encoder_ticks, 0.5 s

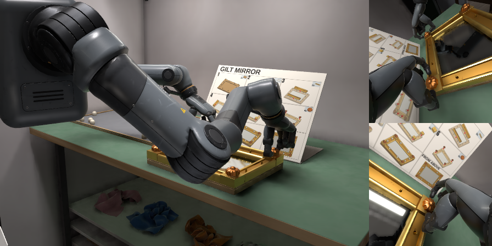R joints 31 35 -33 94 30 -67 29, 657 -173 47, 0 0 -100, 98 22 0, 26, tips 17 17 107, 27 75 109, 6 44 73, -13 40 66. L joints 43 51 -50 102 73 -55 -12, 590 103 50, -1 0 -100, -50 87 1, 26, tips 17 -17 107, 27 -76 109, 6 -43 74, -13 -40 66. Torso joints 633. Base. Camera -112 -860 393, 53 81 -25, 84 -55 1
2402,2452,1669,3122,2385,1289,2375,26,17,17,107,27,75,109,6,44,73,-13,40,66,2539,2634,1475,3204,2874,1427,1917,26,17,-17,107,27,-76,109,6,-43,74,-13,-40,66,633,0,0,2048

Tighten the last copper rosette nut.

2564,2488,1667,2890,2968,1249,1532,26,17,17,107,26,75,109,6,44,75,-13,40,67,2420,2523,1482,3297,2276,1201,2722,26,17,-17,107,27,-75,109,6,-44,74,-13,-40,66,632,0,0,2048
